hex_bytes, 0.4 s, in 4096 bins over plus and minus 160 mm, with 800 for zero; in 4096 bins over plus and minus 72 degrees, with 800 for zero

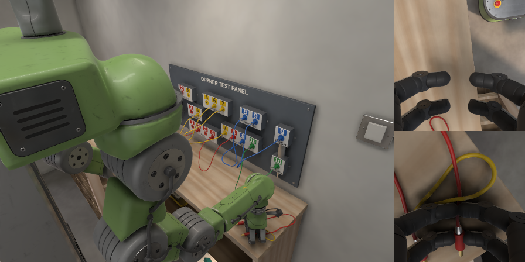R 168 808 565, -1 100 0, 2 0 -100, 0, tips 18 -8 130, 18 5 130, -18 11 129, -18 -12 129. L -181 707 914, 1 100 0, -86 1 -51, 20, tips 18 18 131, 18 -18 130, -18 -18 130, -18 18 131. Base. Camera 805, -3 51 86, 100 6 0

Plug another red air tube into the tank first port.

7AB7DF76B800800800FFF800800800800800800800800800800800800800800800800800800D64800800800800800800800800800800800800800800800
